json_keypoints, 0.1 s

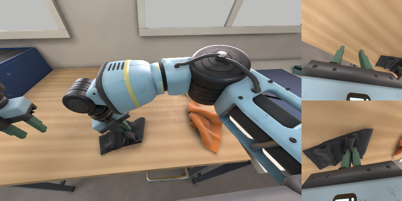R 433 70 841, 0 -36 -93, 31 -88 35, 7. L 422 367 903, -1 0 -100, 30 -96 0, 45. Base. Head -6 46. Camera 224 -8 1213, 70 -7 -72, -10 -99 0
{"right": {"points": [432.7, 113.2, 952.3, 429.0, 81.7, 835.8, 437.6, 57.5, 845.2]}, "left": {"points": [422.9, 366.6, 1023.4, 431.9, 336.0, 903.3, 412.8, 397.9, 903.6]}, "base": [0.0, 0.0, 0.000], "head": [-0.101, 0.797]}

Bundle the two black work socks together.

{"right": {"points": [431.7, 114.8, 949.4, 428.7, 81.5, 833.5, 436.6, 60.1, 842.0]}, "left": {"points": [422.8, 366.2, 1023.6, 431.8, 335.7, 903.4, 412.7, 397.6, 903.7]}, "base": [-0.1, 0.0, 0.000], "head": [-0.100, 0.795]}
